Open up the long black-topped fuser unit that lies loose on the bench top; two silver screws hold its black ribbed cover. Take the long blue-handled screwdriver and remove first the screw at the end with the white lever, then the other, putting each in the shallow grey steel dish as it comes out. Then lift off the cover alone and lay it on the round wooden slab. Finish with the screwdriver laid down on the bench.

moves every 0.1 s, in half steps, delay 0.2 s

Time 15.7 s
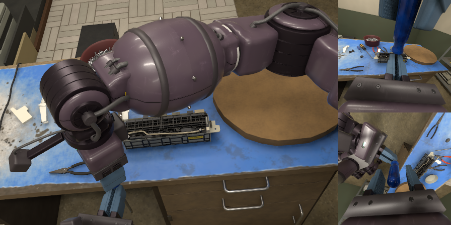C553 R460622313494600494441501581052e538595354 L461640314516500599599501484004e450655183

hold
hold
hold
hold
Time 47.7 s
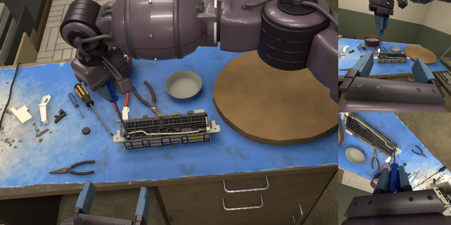C553 R452638369500600500441500419023e537591353 L461640314516500599599501484094e450655183

hold
hold
R500502500
R500494500500504500500
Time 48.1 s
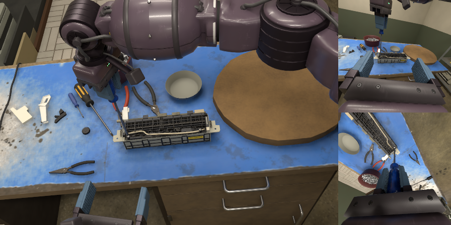C553 R452638369500600500458500409023e537590353 L461640314516500599599501484094e450655183

R500492498500542500500
R500494498500584500500
R500500498500604500500
R500502500500608500500
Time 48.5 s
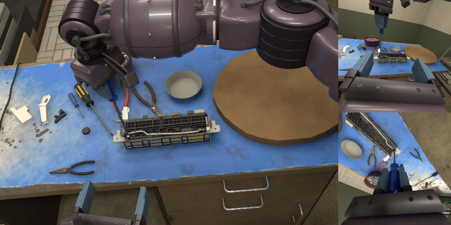C553 R452637369500600500447500415023e537590354 L461640314516500599599501484094e450655183

R500502500500608500500
R502500499500608502500e502510500
R502500499500608502500
R501502502498608501500
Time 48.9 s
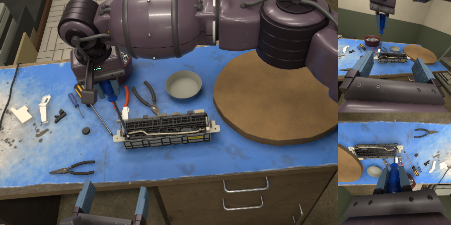C553 R452637369500600501401500489023e537590353 L461639314516500599599501484094e450655183

R500502502498608500500
R500502498500608500500
R500500498500608500500
R499500498500608500500
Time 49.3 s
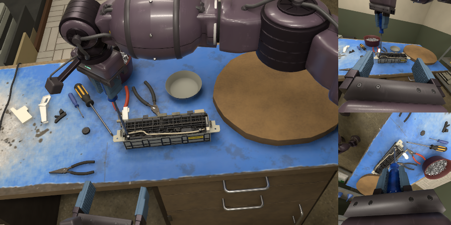C553 R452637369500600500424500565023e537591353 L460640314516500599599501484094e450655183

R499502498500610500500
R498502500500608500500
R504500501500608502500
R500500500500608500500
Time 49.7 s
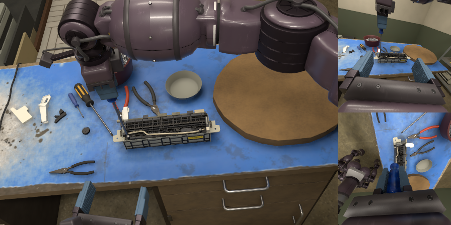C553 R452637368500600500485500599023e537592353 L461640314516500599599501484094e450655183

R498500500500608500500
R497500497500608500500
R500500500500608500500
R502500500500608502500e500512502
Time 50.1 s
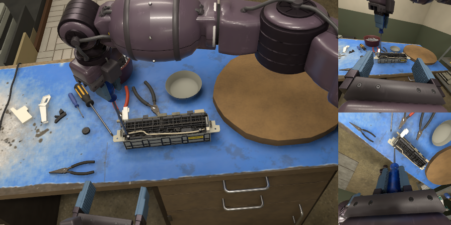C553 R452637368500600500569500573023e537592353 L460640314516500599599501484094e450655183

R500500500500608502500
R498502500500608500500
R500500500500608500500
R500500500500608500500
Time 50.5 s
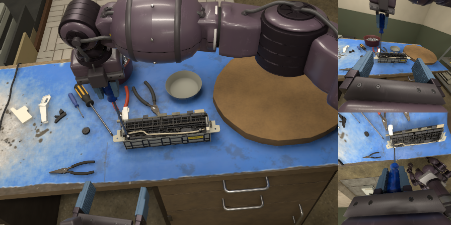C553 R452637368500600500600500500023e537594353 L461640314516500599599501484094e450655183

R499500504498608500500
R497500503498608500500
R498500500500608500500
R502500500500602500500
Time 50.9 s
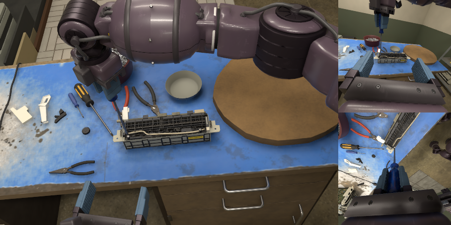C553 R451637369500600500576500435023e536594352 L461640314516500599599501484094e450655183

R504502501500564502500
R504506501
R500510500500504500500
R498512500
